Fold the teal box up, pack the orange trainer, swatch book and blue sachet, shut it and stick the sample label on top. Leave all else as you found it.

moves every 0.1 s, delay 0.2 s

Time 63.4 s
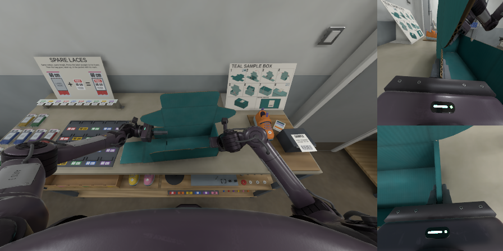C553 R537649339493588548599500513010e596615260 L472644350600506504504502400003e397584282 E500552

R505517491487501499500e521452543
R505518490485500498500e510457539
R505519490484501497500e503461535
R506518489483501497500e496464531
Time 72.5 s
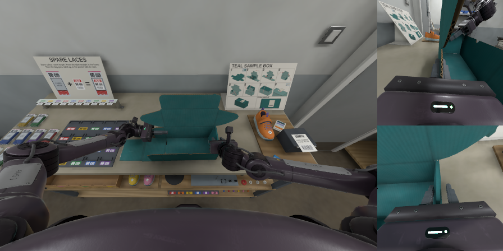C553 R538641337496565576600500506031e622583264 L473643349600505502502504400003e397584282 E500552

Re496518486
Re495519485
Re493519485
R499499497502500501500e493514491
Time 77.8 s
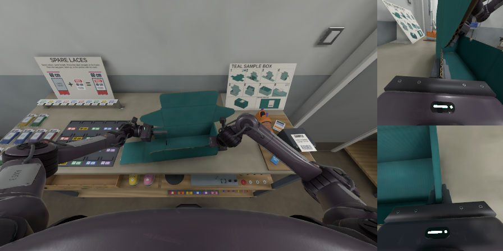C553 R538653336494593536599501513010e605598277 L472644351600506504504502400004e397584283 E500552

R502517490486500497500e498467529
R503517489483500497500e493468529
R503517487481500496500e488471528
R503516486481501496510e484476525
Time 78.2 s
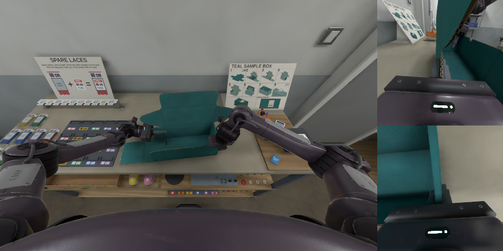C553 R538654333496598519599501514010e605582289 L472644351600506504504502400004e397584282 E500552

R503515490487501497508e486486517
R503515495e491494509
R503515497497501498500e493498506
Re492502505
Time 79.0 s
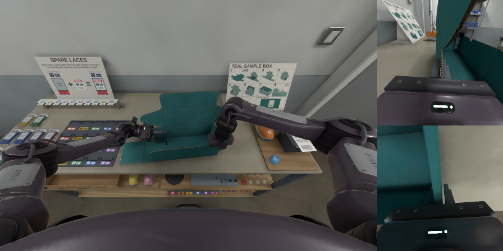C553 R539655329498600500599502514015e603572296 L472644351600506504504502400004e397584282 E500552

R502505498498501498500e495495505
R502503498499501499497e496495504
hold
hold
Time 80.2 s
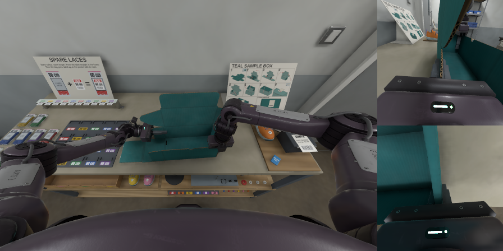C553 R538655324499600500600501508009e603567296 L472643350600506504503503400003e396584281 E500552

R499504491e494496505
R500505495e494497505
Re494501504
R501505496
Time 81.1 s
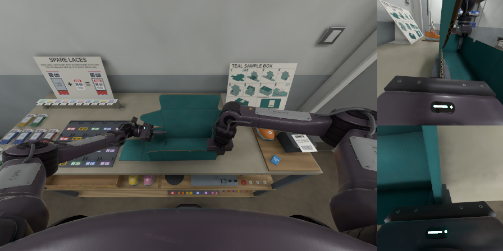C553 R536655321499600500600501503009e602564297 L472644350600505502502503400003e397584281 E500552

hold
hold
hold
L493500500500500501500
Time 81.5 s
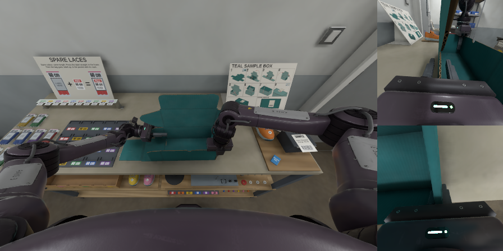C553 R536655321500600499600500503009e602564297 L473643349600505502501503400031e397585282 E500552

L479501502499499502500
L471501502498499503500
L472502499498499503500
L478502496499499503500
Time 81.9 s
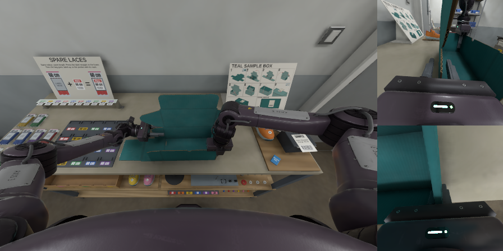C553 R536655322500600499600500503009e602564297 L465644350600508502502502400031e395584280 E500552

L484503493499499505500
L490503489499499507500
L495503484499500508500
L497504481500500508500
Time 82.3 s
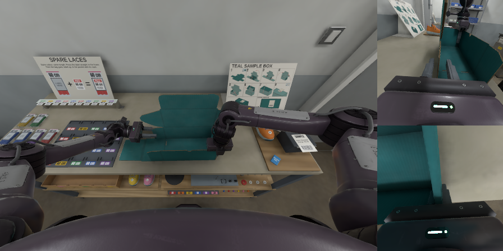C553 R536655322500600499600500503009e602564297 L457646347599515504504500400031e391579278 E500552

L499504479500500507500
L505503477500501505500e490485493
L515501477500501503500
L523500480
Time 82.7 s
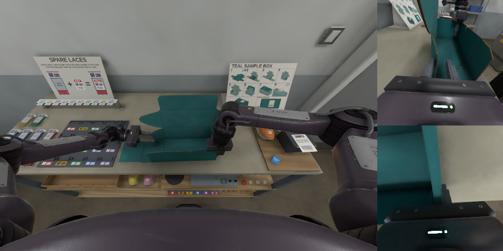C553 R536655321500600499600500505009e602564297 L457647339597525504504500400031e386569276 E500552

L527499486
L527499491
L524499494
L520499497
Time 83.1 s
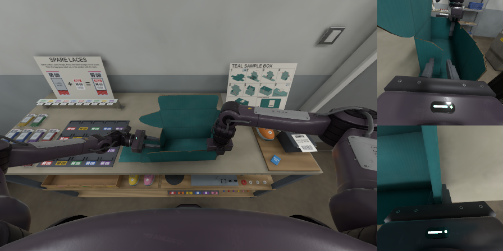C553 R536655321500600499600500504009e602564297 L467647333596526504504500400031e385568275 E500552

L516499500
L503499501
L484499500
L469499498500500500540
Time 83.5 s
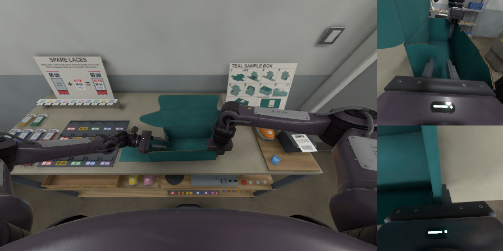C553 R536655321500600499600500503009e602564297 L473647332597526503503500400031e386568277 E500552

L464499497500500500540
L463500495500500500540
L462500493500500500540
L469500488500500500540
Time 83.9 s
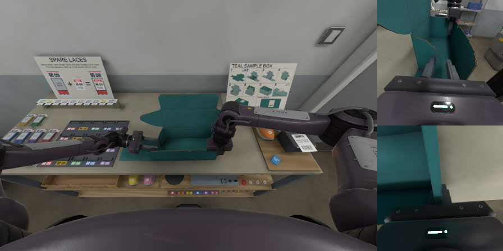C553 R536655322500600499600500503009e602564297 L458647331597526503504500400031e383567272 E500552

L485499482500500500538
L498499480
L505499481e495498490
L511499489e497501493
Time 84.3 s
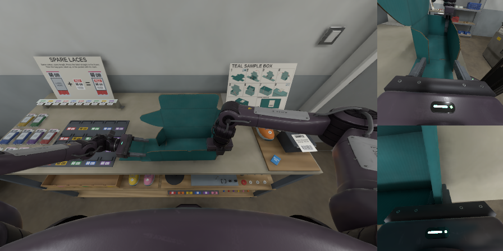C553 R537655322500600499600500503009e602565297 L449647324597526504504500400079e379564266 E500552

L519500499e502506502
L519501511
L513503521
L510504523
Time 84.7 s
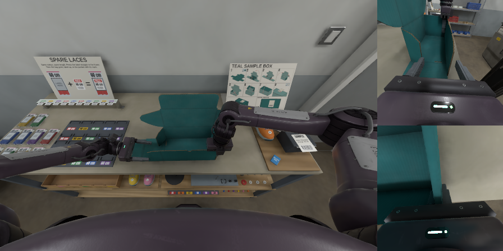C553 R536655322500600499600500503009e602565298 L455648324597526504504500400080e380566266 E500552

L512505518
L517505512
L522504507
L525503503
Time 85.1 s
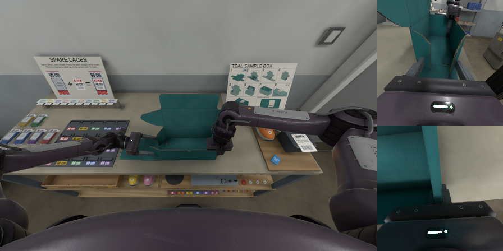C553 R537655322500600499600500502009e602565297 L460650332597525503503500400080e384570273 E500552

L526503499
L526502498
L523502498
L522502499500500500523
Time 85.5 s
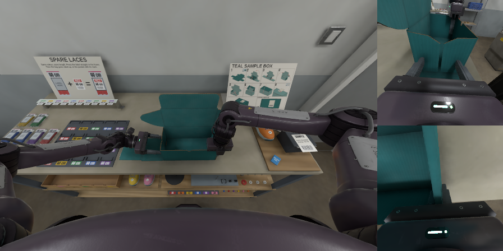C553 R537655322500600499600500503009e602564297 L470651333597525503503500400080e387572276 E500552

L521501498
L516500498
hold
L504499498
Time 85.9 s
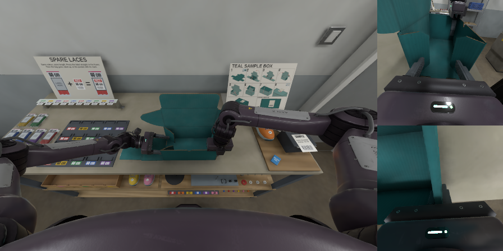C553 R537655321500600499600500502009e602564297 L476652333597525504504500400088e388574277 E500552

hold
hold
hold
L502500499500500501490
L502500499500500501490
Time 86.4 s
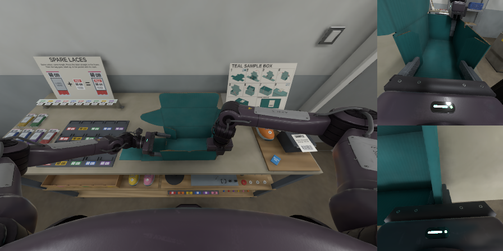C553 R536655321500600499600500503009e602564297 L477652333597525503504500400103e389574278 E500552

L502499499500500500490
L502499499500500500490
L502499499500500500490
L502500498500500500490
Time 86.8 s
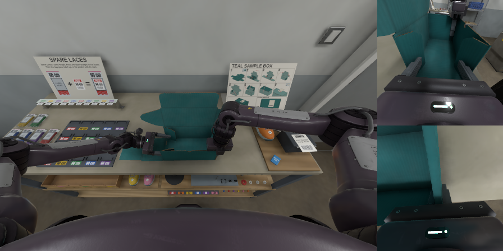C553 R536655322500600499600500503009e602564297 L477652333597526504504500400093e388574278 E500552

L501500498500500500490
L501499499500500500493
hold
hold
hold
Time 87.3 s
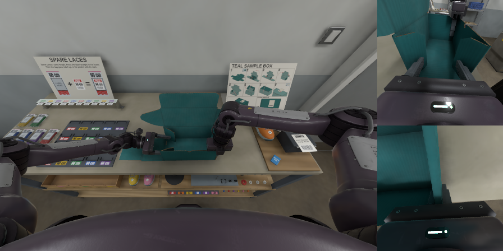C553 R536655322500600499600500503009e602564297 L477652333597526504504500400083e388574278 E500552

L501500499
L494497499500500501500
L481492499500500503500
L471488499500500504500
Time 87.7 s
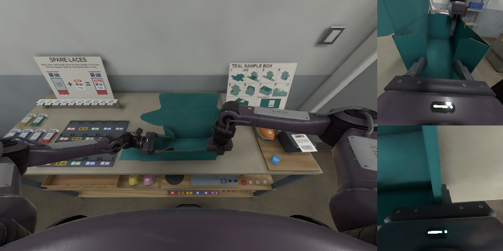C553 R536655322500600499600500503009e602564297 L477652333597526503504500400080e388573277 E500552

L468487498500500503500
L469487498500500503500
L470487499500500504500
L478490499500501503500
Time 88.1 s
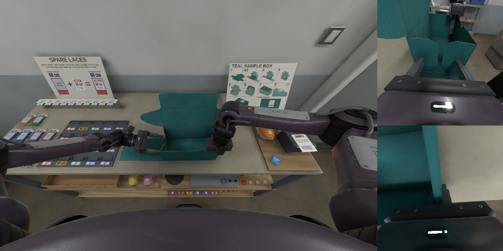C553 R536655322500600499600500503009e602564297 L464647333595531504504500400080e382565272 E500552

L490496499
hold
hold
hold
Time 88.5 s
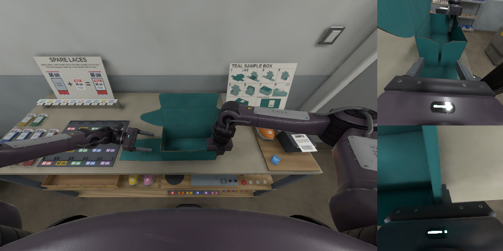C553 R536655322500600499600500503009e602564297 L456644332594534503504500400080e381562269 E500552

hold
hold
L502500500
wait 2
L501499500
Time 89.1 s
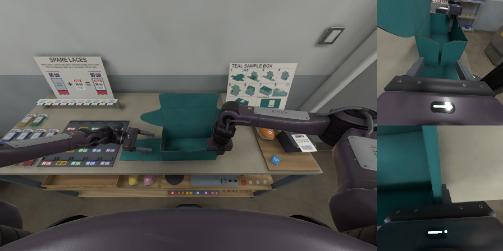C553 R536655322500600499600500503009e602564297 L456644333594534503503500400080e381562270 E500552

hold
L499496498500498501483
R502505497499500502500e503499498 L489480489497489502500
R503505497499500505500e509497494 L479465480495479503467
R503505497499500507500 L478464475494475503500
R503505497499500509500 L481472475494474503460
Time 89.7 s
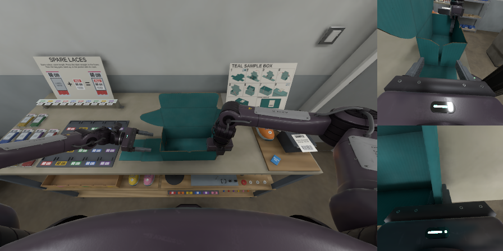C553 R537655321498600499600502503009e604563296 L452638329592536514516497401080e374557253 E500552

R503505497498501509500 L484481478494474502464
R503505497499501509500 L487489479494475499470
R503505497499501508500 L491501477494475495500
R503505497499501507500 L495510476494475492491e507493468
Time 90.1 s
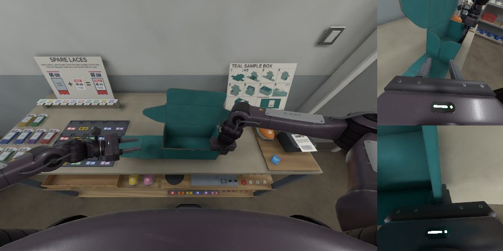C553 R537655322486599499599514503009e611564291 L444627320579542545554490416030e373555221 E500552

R502505497499501505500 L499517479495478491500e503491491
R502505497 L501524484495481490500e496494516
R501505497499500501500 L501532493494485490500e491504540
L500536503494490492500e491513555
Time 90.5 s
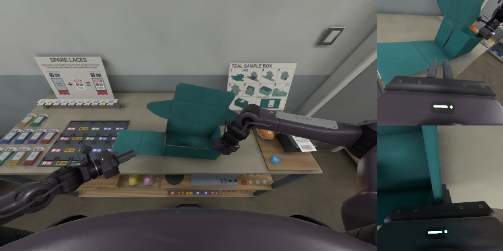C553 R538655322476597499597524503009e614564287 L442633310563538567577475442014e374552216 E500552

L503526515496494495500
L506511524497497497500
R501505497499500499500 L506504527499499499500
R500505497499500497500 L505502524e502508518
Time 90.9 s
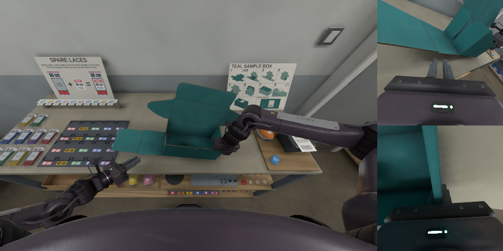C553 R538655322476597499597524503009e615564287 L443646314558537573581462455014e372557236 E500552

R499505497499500493500 L504501515501501501500e502506508
R499505497499500491500 L502501506
R499505497499499490500 L502501502499500501500
R499505497499498489500 L502500501498499500500
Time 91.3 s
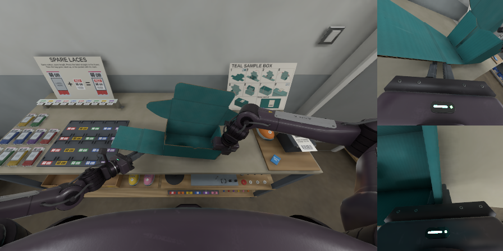C553 R537655322483598499598517502009e611564291 L445646322558537572581462455014e372559241 E500552

R500505496499498489500e476497520 L502500500498498497500
R500505496499498490500e478494518 L502499500497497494500
L505495500496495490500
L510490499495494487500
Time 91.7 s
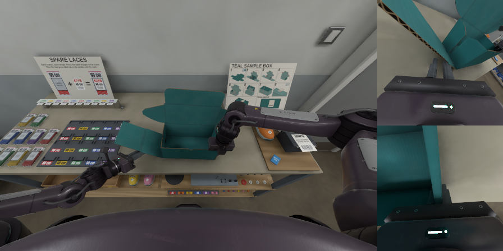C553 R536655322496600499600504501009e603562298 L445647323558538572581459457014e372560242 E500552

R503505497 L514486499494492485500
L516485499493491484500
L517489499493490483500
L518491499493489483518
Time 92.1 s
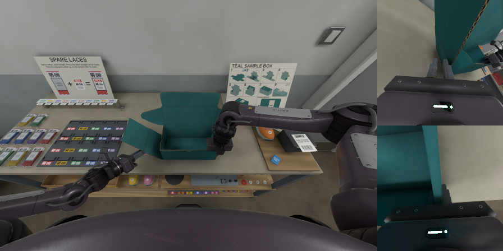C553 R536655322498600499600502502009e602562298 L450643323557532575574439470014e373561243 E500552

L518493499493489483500
L517492499495490482536
L515491499497490482500
L514490499498491483539
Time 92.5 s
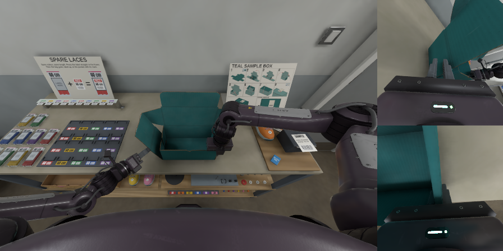C553 R536655322499600499600501503009e602562298 L457639323552526582558419489022e374567249 E500552

L512489499499492485500
L511489498500493488528
L510489498500494492500
L509489497500495496500
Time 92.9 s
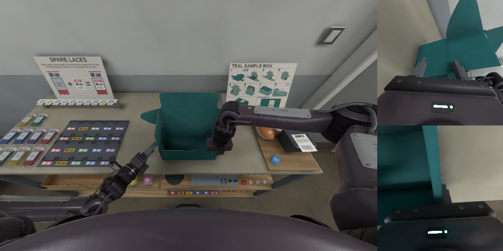C553 R536655322499600499600501503009e602562298 L462635322546516588537407498075e378575254 E500552

L507491497500496500500
R503505497499500499500 L507492497500497501500
hold
L502498499
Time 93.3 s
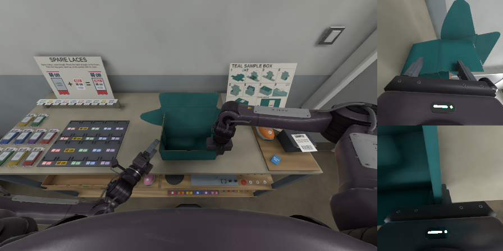C553 R536655322499600499600501503009e601562299 L465630322540514591532405500086e379578256 E500552

hold
hold
hold
hold
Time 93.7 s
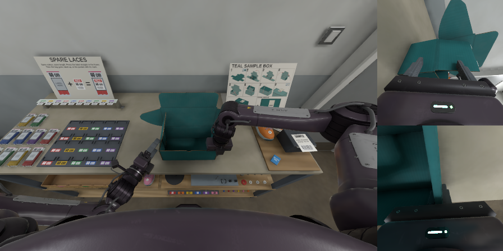C553 R536655322500600499600500503009e601561299 L466630321539514591532405501086e379578256 E500552

L502500499
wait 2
L505500500500499504500
L508501501500498507497e505510502
L509502502501498509500
L508502502501499511495
L509501503499501515500
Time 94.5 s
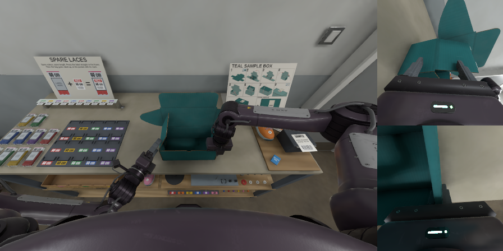C553 R536655322500600499600500503009e601561299 L468630322536516592538408501086e381581257 E500552

L508502503498502519497
L508502504496505521500
L508503505493508522500
L507505505490510521500
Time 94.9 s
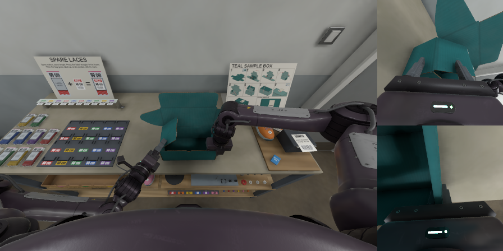C553 R536655322500600499600500503009e601561299 L471631323533526591560420502078e381581259 E500552

L506507505487511519500
L505507504486510514500e492468502
L504506502486509510500
L503507502486509509503
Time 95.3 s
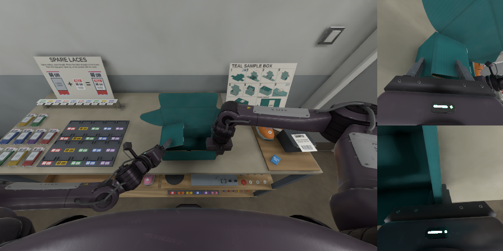C553 R536655322500600499600500503009e601561299 L473633326535550579581441502078e377569259 E500552

L503508502485510508500
L502507502483510507500e507485523
L502507502482509507500
L502507503482508507497
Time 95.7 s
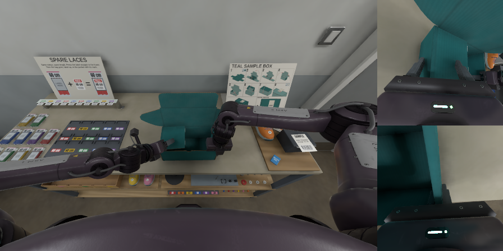C553 R536655322500600499600500503009e601562299 L474636328537569562587452501081e378562264 E500552

L503506502484506509500
L503505501488505512500
L503505500491503513500
L502504501494502514494
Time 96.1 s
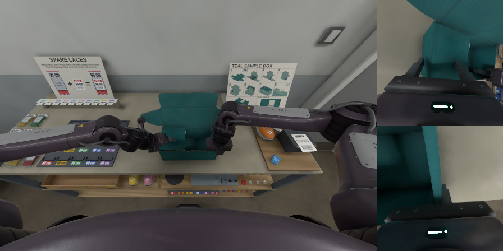C553 R536655322500600499600500503009e601561299 L475638330533586539593463502078e385558278 E500552

L501505501497501515500
L500507501498500514496
L500509501499500511500
L500511501500500509488
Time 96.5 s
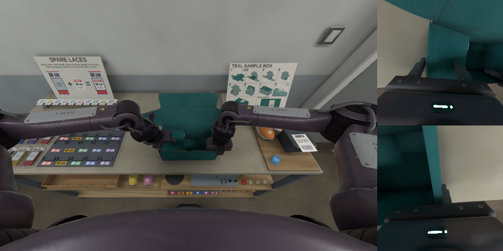C553 R536655322500600499600500503009e601561298 L475640330515594531599483502068e397555291 E500552

L498512501500500508500
L499512502500500506490
L496512502500500504488
L496511503500501502488
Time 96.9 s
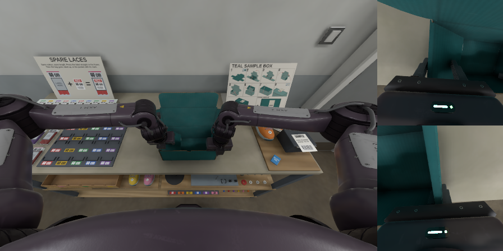C553 R536655322500600499600500503009e601561299 L473644331502595531600497503051e404556297 E500552

L495509503
L496507503500500499491
L495504503
L496502503501500500473e498498499
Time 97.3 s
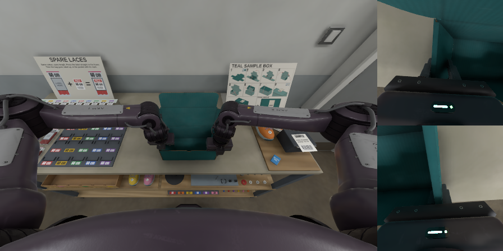C553 R536655322500600499600500502009e601561298 L470648333499595531600500502027e403557297 E500552

L495501502
L494502502
L493502501
L492502501
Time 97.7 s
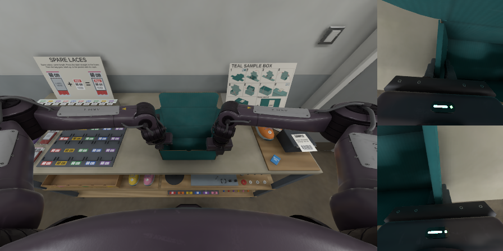C553 R536655322500600499600500502009e601562299 L469648334502595531600497502020e401557295 E500552

L490501501
L489501501
L492501500
hold
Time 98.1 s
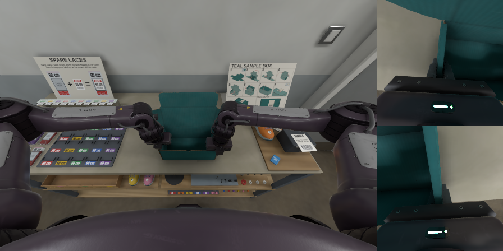C553 R535655322500600499600500502009e600562299 L467648334501595531600498502010e400556295 E500552

hold
L496503501500500500497
L497506501
L498509501
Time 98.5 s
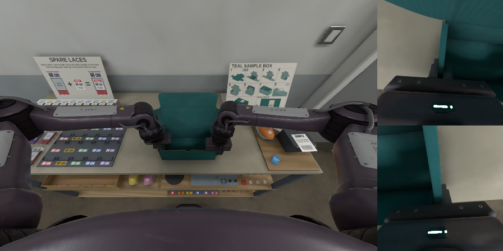C553 R535655322500600499600500502009e600562299 L467648334500595531600500502009e400556295 E500552

L498512501
L499515500500499500500
L499518500500499500509
L500521500
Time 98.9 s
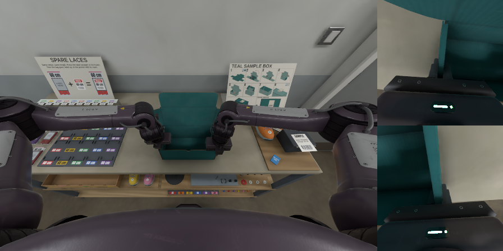C553 R535655323500600499600500502009e600562300 L468648335500595531600500502009e401557296 E500552

L501514500500500500509
L501511500
hold
hold
